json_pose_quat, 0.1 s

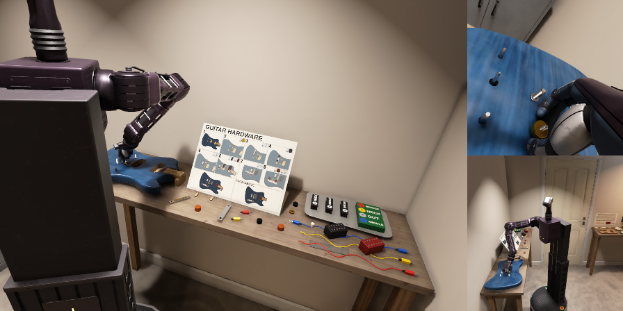R 467 -50 64, 0 0 -100, 84 54 0, 28, tips 13 19 105, 20 60 106, 5 59 105, -8 34 55, -18 33 49. Base. Camera -672 -279 657, 87 -21 -44, -20 -98 7
{"arm": {"position": [0.467, -0.050, 0.064], "rotation": [0.000, -0.480, -0.877, 0.003], "gripper": 0.028, "thumb": [0.013, 0.019, 0.105], "index": [0.020, 0.060, 0.106], "middle": [0.005, 0.059, 0.105], "ring": [-0.008, 0.034, 0.055], "little": [-0.018, 0.033, 0.049]}, "base": [0.000, 0.000, 0.000]}

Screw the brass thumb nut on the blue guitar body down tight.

{"arm": {"position": [0.468, -0.050, 0.065], "rotation": [0.003, -0.258, -0.966, -0.001], "thumb": [0.013, 0.018, 0.104], "middle": [0.005, 0.060, 0.105]}}
